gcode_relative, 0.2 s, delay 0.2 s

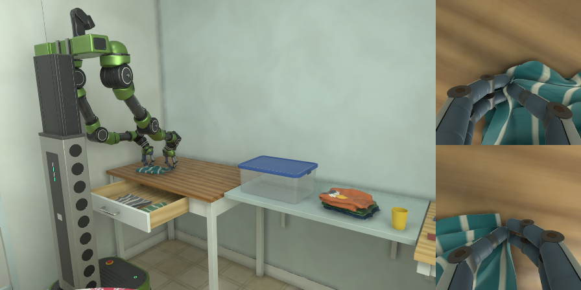R 651 29 803, 21 0 -98, 25 -97 6, 0, tips 0 -9 146, 12 6 147, -12 5 147. L 592 214 800, 6 3 -100, 31 -95 -1, 0, tips 0 6 142, 12 -7 145, -12 -6 145. Base. Camera -866 -1597 1400, 77 61 -20, 62 -79 -2

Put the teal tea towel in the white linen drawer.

T2 G91 G1 X-0.9 Y3.2 Z0.9 A0.0 B0.0 C0.0 S25.4
T2 M100 (thumb) 0.0 3.4 0.2
T2 M100 (index) 0.0 -2.3 0.4
T2 M100 (middle) 0.0 -1.8 0.4
